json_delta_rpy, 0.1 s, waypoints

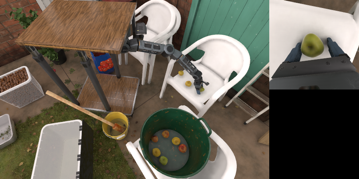R 1067 -17 448, 38 -9 -92, -33 -94 -4, 80. Camera 646 -950 1765, -16 53 -83, 98 19 -6

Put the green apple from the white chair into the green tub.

{"arm": {"position": {"x": 1.6, "y": 4.0, "z": -5.6}, "rotation": {"roll": 1.6, "pitch": -1.1, "yaw": 0.5}, "grip": 0.80}}
